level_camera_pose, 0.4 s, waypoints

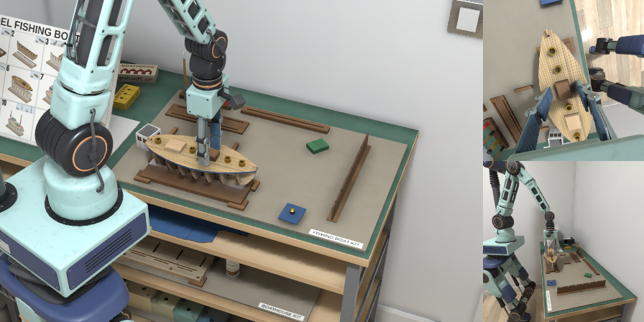R -68 1097 1367, 0 100 1, -38 1 -92, 53. Camera 2017, 0 64 77, 100 0 0
R483774592500600501462501408053

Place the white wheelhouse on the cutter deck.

R482768592500600501465501406053
